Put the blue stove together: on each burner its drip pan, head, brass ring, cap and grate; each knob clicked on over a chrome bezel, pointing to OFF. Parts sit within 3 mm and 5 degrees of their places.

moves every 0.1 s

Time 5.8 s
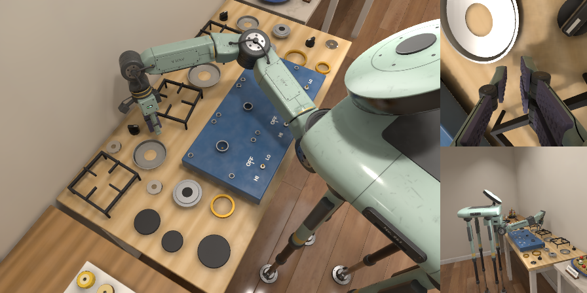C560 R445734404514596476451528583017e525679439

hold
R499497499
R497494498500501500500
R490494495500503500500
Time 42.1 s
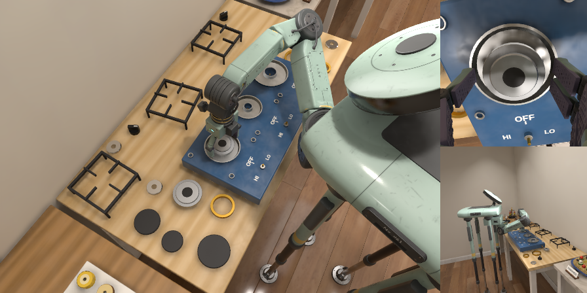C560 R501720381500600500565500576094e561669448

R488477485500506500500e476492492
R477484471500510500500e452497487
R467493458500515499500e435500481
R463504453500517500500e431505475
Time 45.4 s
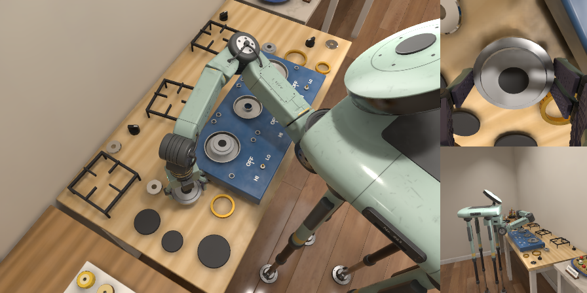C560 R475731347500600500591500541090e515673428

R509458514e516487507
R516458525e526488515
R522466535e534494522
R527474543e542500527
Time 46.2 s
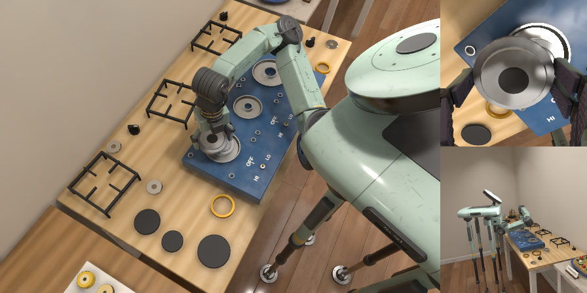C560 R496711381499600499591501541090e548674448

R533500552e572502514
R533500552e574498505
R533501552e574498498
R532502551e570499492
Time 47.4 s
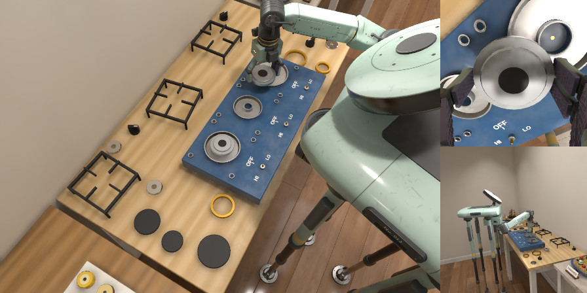C560 R539714449500600499591500541090e624675434

R525505539
R518506530
R511507519
R505506508
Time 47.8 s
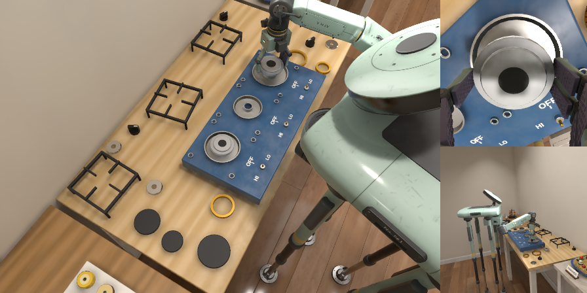C560 R546717460500600499591500541090e628678432

R501503502
hold
hold
R500501500
R500502500
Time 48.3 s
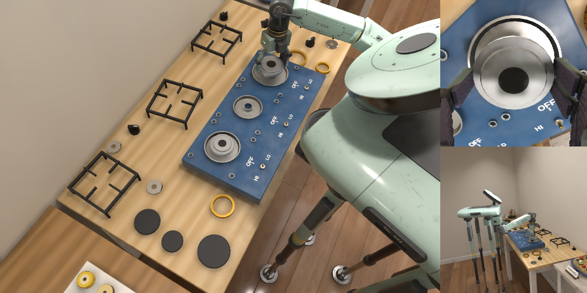C560 R546717460500600500591500541090e629678432

R501502500
R501502500
R501503500
R500505500
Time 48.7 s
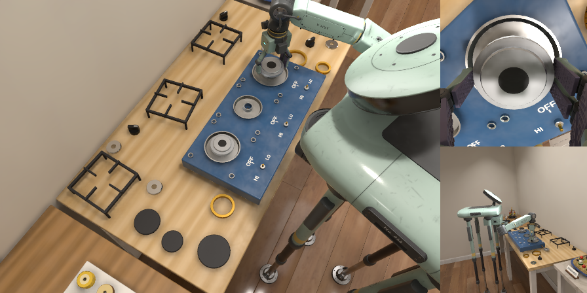C560 R546719460500600500591500541090e629679432

R500505500
R500505500
R500505500
R500505500
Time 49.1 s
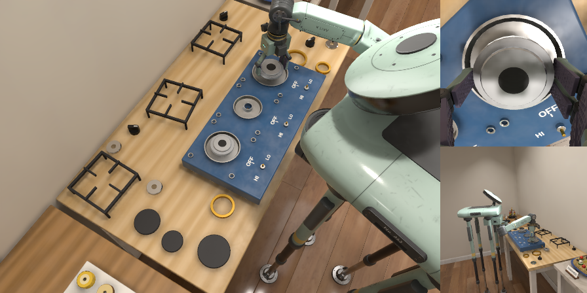C560 R546721460500600500591500541090e629680432

R500504500
R500504500
R500503500
hold
hold
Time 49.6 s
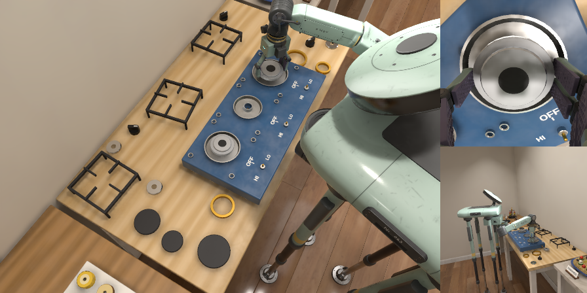C560 R546723460500600500591500541090e630681432

R500500500
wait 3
R500500500500500500514
hold
hold
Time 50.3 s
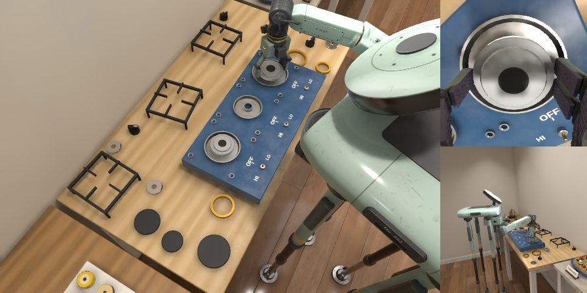C560 R546723460500600500591500541096e630681432

hold
hold
hold
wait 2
R500496500
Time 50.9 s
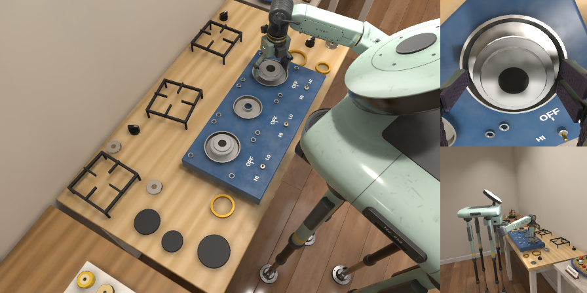C560 R546723460500600500591500541104e630681432

R501491501
R501486509
R502484520
R503489536e490482501
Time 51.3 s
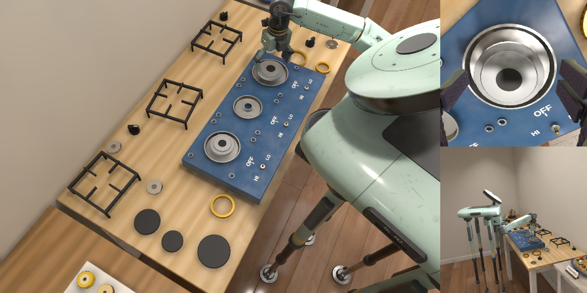C560 R546717464500600500591500541104e628679432

R504498549e486485505
R504506554
R505513555
R505518553
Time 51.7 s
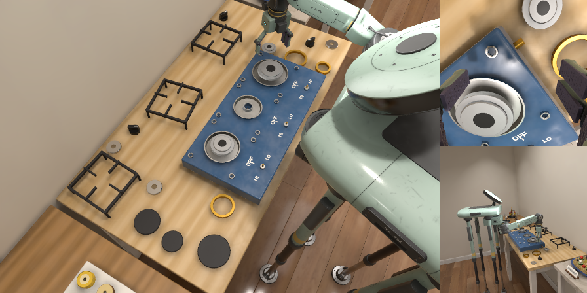C560 R548719487500600499591500541104e621677437

R504521548
R503522537
R502521526
R502516515502500500500
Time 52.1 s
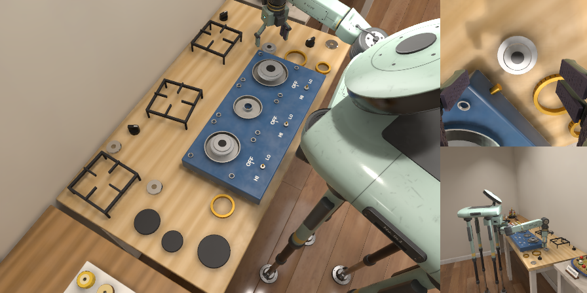C560 R550728503500600499591500541104e615682443

R500511506
R500505502
hold
hold
hold
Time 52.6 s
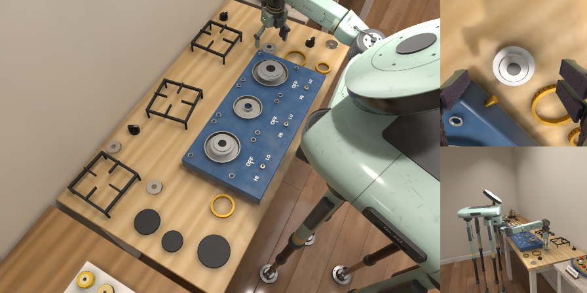C560 R550731505500600500591500541104e615684443

R500504499500500500472
R500508499
R501512499
R501514500
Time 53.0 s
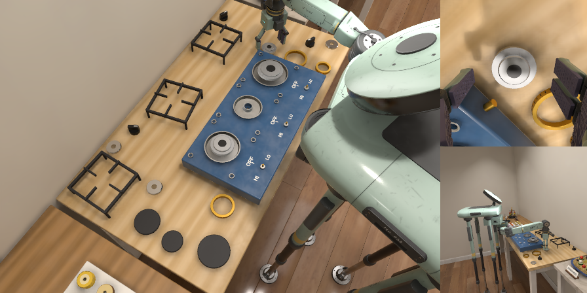C560 R550734504500600500591500541090e615685443

R500513500
R499508500
R500504500
hold
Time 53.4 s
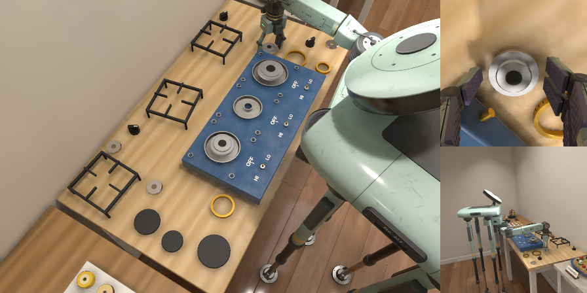C560 R550738505500600500591500541076e616687443

R500500500
hold
R500500500500500500477
R500500500
hold
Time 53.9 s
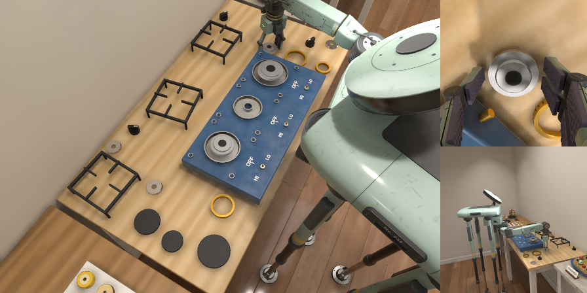C560 R550738505500600500591500541068e616687443

hold
hold
hold
hold
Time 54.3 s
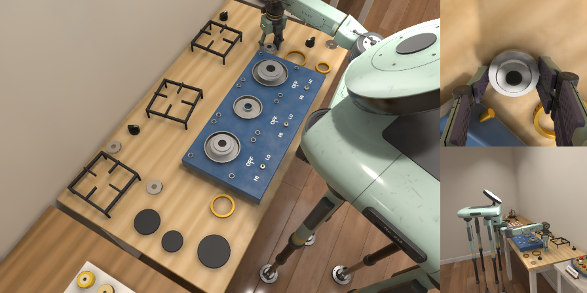C560 R550738505500600500591500541058e616687443

hold
R500499500
R500494500
R499486499
R498471496
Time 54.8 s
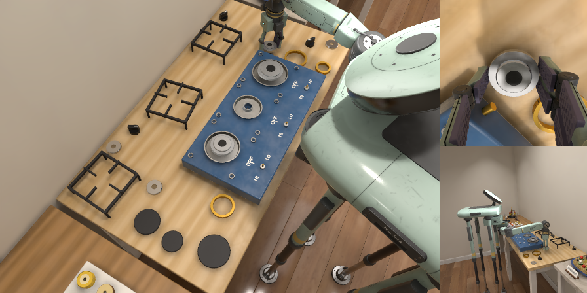C560 R550734504500600500591500541058e615685443

R497459490
R494455477
R489460465
R485468454
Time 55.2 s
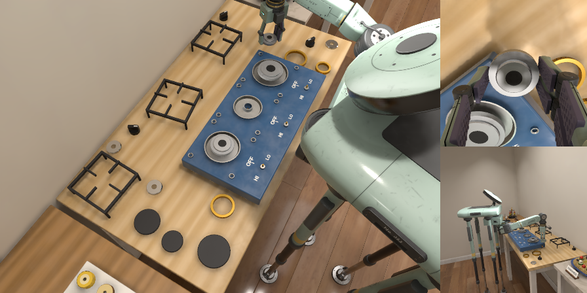C560 R546715493500600501591499541058e616676440

R484477447
R482486441
R482494441
R481498440
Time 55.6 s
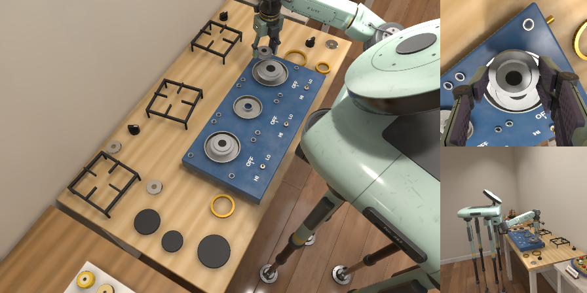C560 R538710467500600501591499541058e620669434

R481500439
R481501438e498492497
R481503438e495492499
R482506441e489503509
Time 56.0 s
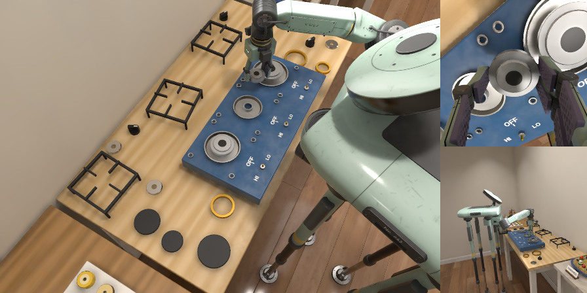C560 R530711440501600501591499541058e619665432

R483508444e485506513
R486510454e485500509
R489510465e486502510
R492509478e489511513
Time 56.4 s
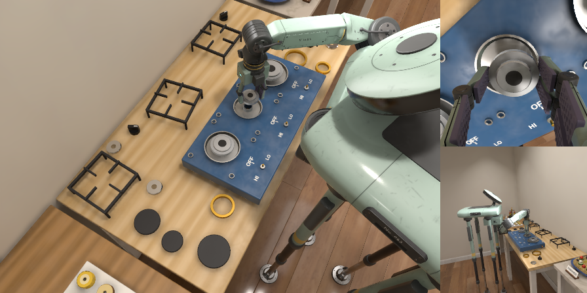C560 R525715422500600501591499541058e613666437

R496508489e492513511
Re496509506
hold
hold
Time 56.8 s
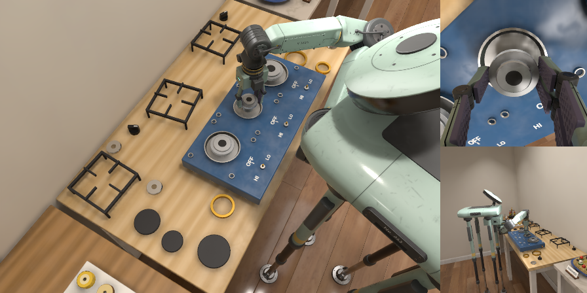C560 R524716420500600500591500541058e611670440

R499501499
R499503499
R499505499
R500505500
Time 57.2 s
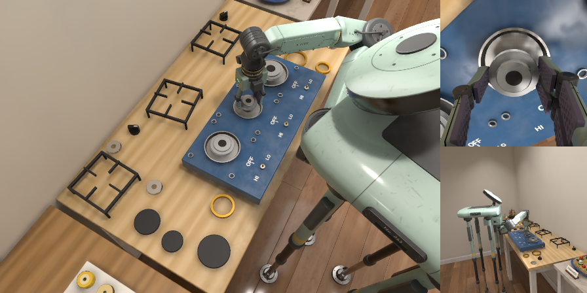C560 R524718420500600500591500541058e611670440

R500505500
R500505500
R500505500
R500506499
